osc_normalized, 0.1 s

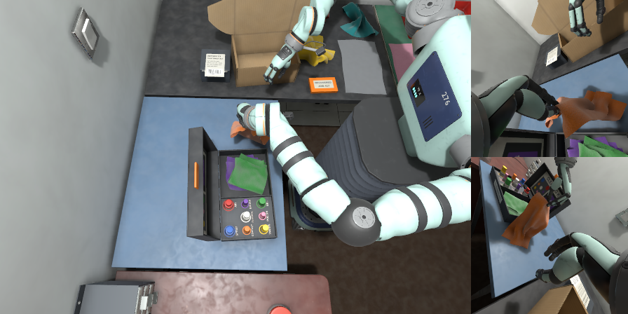R 443 -215 161, 8 5 -100, 82 57 9, 29, tips 13 19 104, 18 60 105, 3 60 105. L 553 -29 174, 1 -2 -100, -53 85 -2, 0, tips 11 -31 104, 18 -40 105, 4 -33 103. Base. Camera 601 379 870, -2 -39 -92, -100 1 2

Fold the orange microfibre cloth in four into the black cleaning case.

[0.000, 0.000, 0.000, 0.000, 0.000, 0.000, 0.29, 0.000, 0.000, 0.000, 0.000, 0.000, 0.000, 0.000, 0.000, 0.000, -0.001, 0.039, -0.038, -0.013, -0.003, -0.012, 0.99, 0.000, 0.000, 0.000, 0.000, 0.000, 0.000, 0.000, 0.000, 0.000, 0.000, 0.000, 0.000]
